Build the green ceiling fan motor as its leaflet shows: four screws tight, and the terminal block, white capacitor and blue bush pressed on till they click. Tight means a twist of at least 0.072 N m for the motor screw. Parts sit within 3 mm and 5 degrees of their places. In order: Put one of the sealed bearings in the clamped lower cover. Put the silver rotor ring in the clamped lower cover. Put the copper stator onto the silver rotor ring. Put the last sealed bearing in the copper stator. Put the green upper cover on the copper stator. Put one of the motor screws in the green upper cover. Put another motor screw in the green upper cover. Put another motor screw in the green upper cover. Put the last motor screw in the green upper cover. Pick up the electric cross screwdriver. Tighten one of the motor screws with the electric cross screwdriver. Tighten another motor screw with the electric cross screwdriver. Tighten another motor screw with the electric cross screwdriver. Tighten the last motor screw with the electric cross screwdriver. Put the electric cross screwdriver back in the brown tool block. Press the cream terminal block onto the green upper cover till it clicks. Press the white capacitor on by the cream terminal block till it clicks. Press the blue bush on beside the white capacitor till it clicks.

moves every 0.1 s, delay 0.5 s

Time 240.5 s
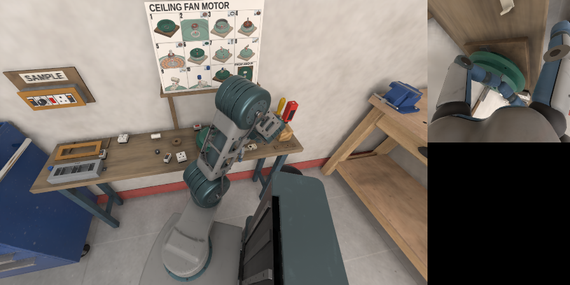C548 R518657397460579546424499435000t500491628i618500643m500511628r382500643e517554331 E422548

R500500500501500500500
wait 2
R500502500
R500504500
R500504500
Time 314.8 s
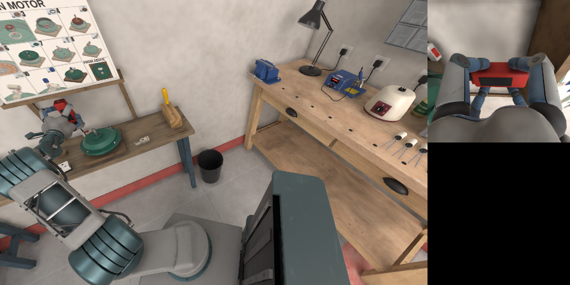C548 R328619407469504595566429524057t500462656i539500656m500538656r460500657e390583303 E422548

Ri454497473r545497477
R500496501500501500500i454497473r545497477
R499492505500505500500t500528489i454497473r545497477
R501490516500506500500i454497473r545497477
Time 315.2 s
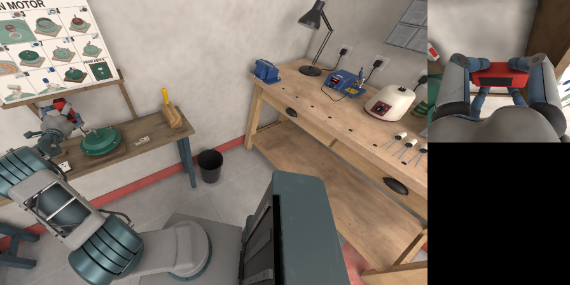C548 R328618407470504595566429524057t500462656i539500656m500538656r460500657e390582302 E422548

R504493530i454497473r545497477
R517496538i454497473r545497477
R529498534i454497472r545497476
R538498524i454497472r545497476
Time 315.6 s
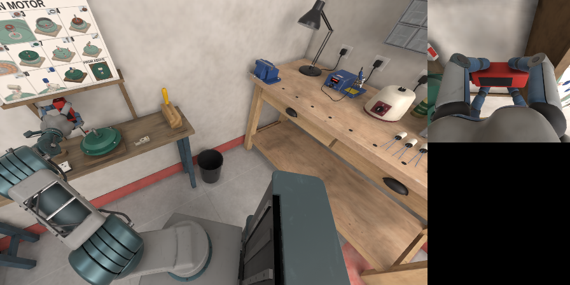C548 R329617408471504596567429523057t500462656i539500656m500538656r460500657e390582303 E422548

R542499515i454497472r545497476
R541499506i454497472r545497476
R534500496i454497472r545497476
R524499491i454497472r545497476
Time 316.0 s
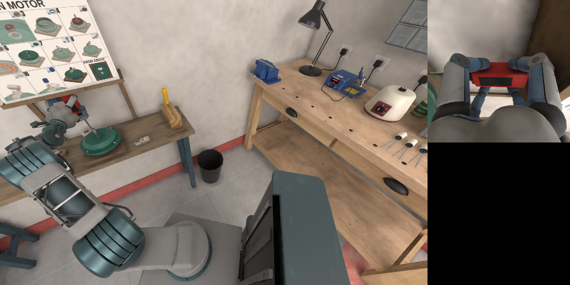C548 R333615420476504597568429520057t500462657i539500656m500538656r460500657e390585309 E422548

R516500493i454497472r545496476
R510500496i454497472r545496476
Ri454497472r545496476
Ri454497472r545496476
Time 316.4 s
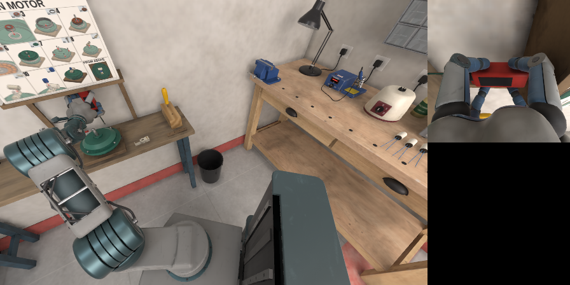C548 R349615425475504597568429520057t500462657i539500656m500538656r460500657e398578313 E422548

Ri454497472m500455472r545496476
Ri454497472r545496476
Ri454497472r545496476
Rt500528488i454497472r545496476
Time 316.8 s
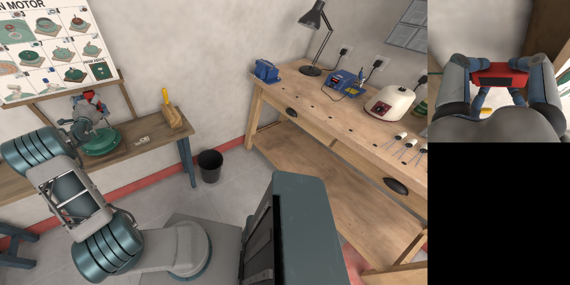C548 R355615422475504597568429520057t500462657i539500656m500538656r460500657e403573311 E422548

Ri454497472r545496476
Ri454497472r545496476
Ri454497472r545496476
Ri454497472r545496476
Ri454497472r545496476
R499501500i454497472r545496476
R498503501i454497472r545496476
R497504502i454497472r545496476
R499504502i454497472r545496476
R500503501i454496472m500455473r545496476
R500503500i454496472r545496476
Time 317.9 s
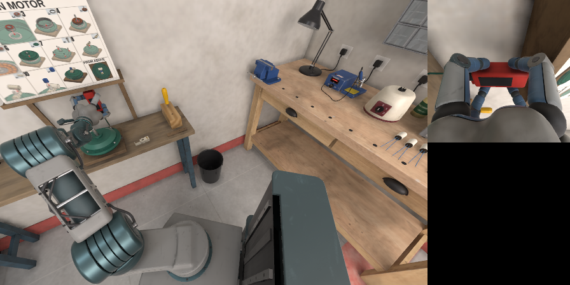C548 R355615422475504597568429520057t500462657i539500656m500538656r460500657e403573311 E422548

R500502500i454496472r545496476
R500503500i454496472r545496476
R500499500i454496472r545496476
Ri454496472r545496476
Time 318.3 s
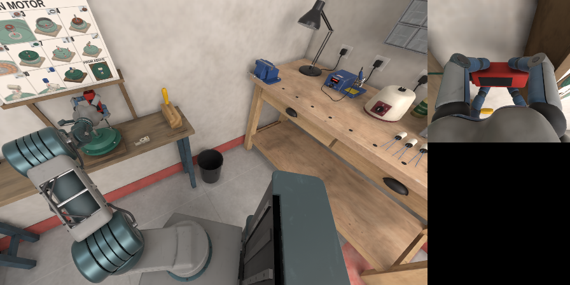C548 R354617423475504597568429520057t500462657i539500656m500538656r460500657e402575312 E422548

Ri454496472r545496476
Ri454496472r545496476
Ri454496472r545496476
Ri454496472r545496476
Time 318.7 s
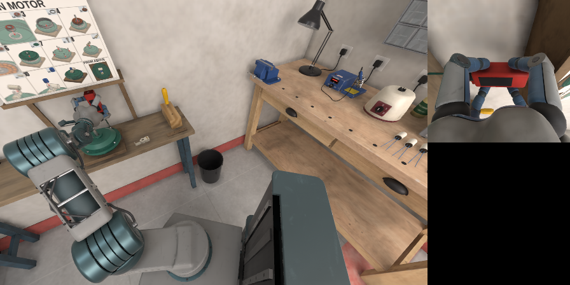C548 R354617423475503597568429520057t500462657i539500656m500538656r460500657e401575312 E422548

Ri454496472r545496476
R502500499i454496472r545496476
R503499498500500501500i454496472r545496476
R503499498i454496472r545496476
R502499499i454496472r545496476
R501499499i454496472r545496476
Ri454496472r545496476
Ri454496472r545496476
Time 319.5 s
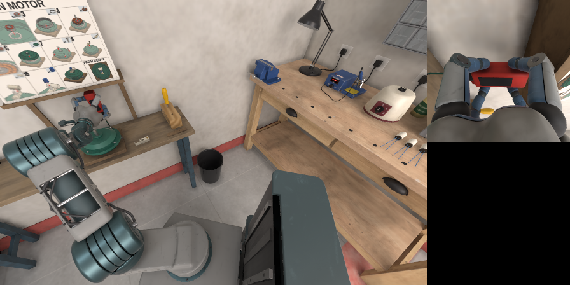C548 R354617423475504597568429520057t500462657i539500656m500538656r460500657e401575312 E422548

R500499500t500529488i454496472r545496476
Ri454496472r545496476
R500501500i454496472r545496476
R500504500i454496472r545496476
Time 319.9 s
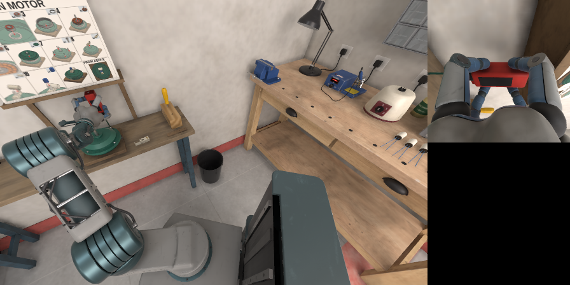C548 R355617422475504597568430520057t500462657i539500656m500538656r460500657e402575311 E422548

R500507500i454496472r545496476
R500508500i454496472r545496476
R500508500t500528488i454496472r545496476
Ri454496472r545496476
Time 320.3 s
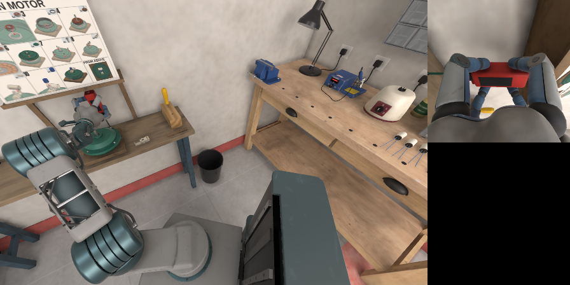C548 R355617422475504597568430520057t500462657i539500656m500538656r460500657e402575311 E422548

R501508500i454496472r545496476
Ri454496472r545496476
Rt500527489i454496473r545496477
R500508500t500529488i454496472m500456474r545496476
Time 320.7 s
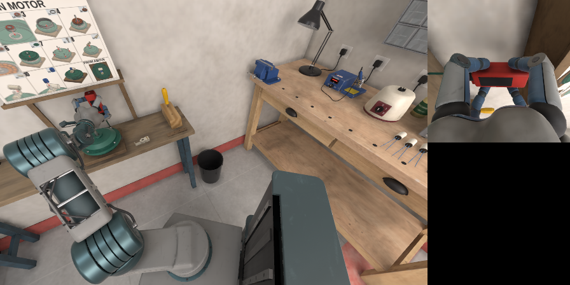C548 R355618423475502597569430519057t500462657i539500656m500538656r460500657e401576312 E422548

R499508499i454496472r545496476
Ri454496472r545496476
Rt500528488i454496472r545496476
Rt500527489i454496473r545496477
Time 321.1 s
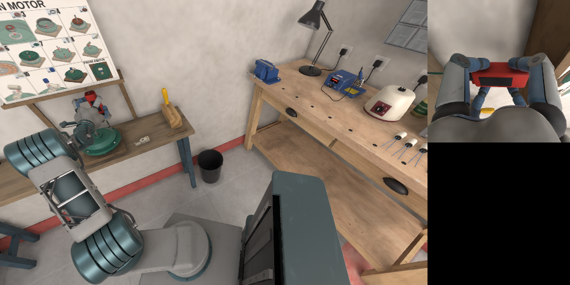C548 R355618423475502597569430519057t500462657i539500656m500538656r460500657e401576312 E422548

R500508500498500499500t500529488i454496472r545496476
Ri454496472r545496476
Rt500528488i454496472r545496476
Ri454496472r545496476
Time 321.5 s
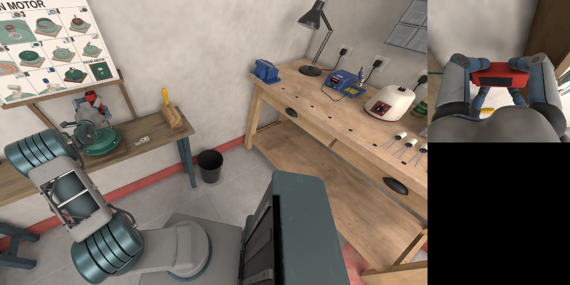C548 R355618423475501597569430519057t500462657i539500656m500538656r460500657e401576312 E422548

Rt500527489i454496472r545496476
Rt500528488i454496472r545496476
Ri454496472r545496476
R500509499i454496472r545496476
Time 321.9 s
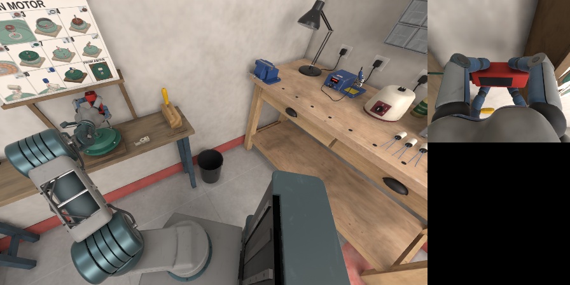C548 R355618423475501597569430518057t500462657i539500656m500538656r460500657e401576312 E422548

Ri454496472r545496476
Ri454496472r545496476
Ri454496472r545496476
Ri454496472r545496476
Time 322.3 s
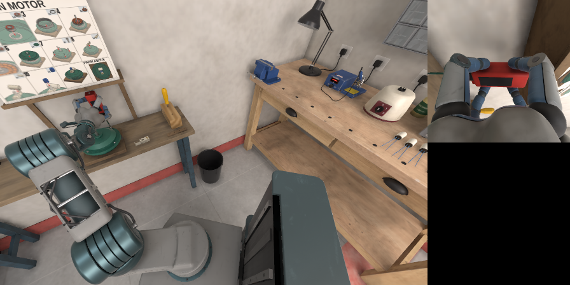C548 R355618423475501597569430519057t500462657i539500656m500538656r460500657e401576312 E422548

Ri454496472r545496476
Ri454496472r545496476
Ri454496472r545496476
R500509500i454496472r545496476
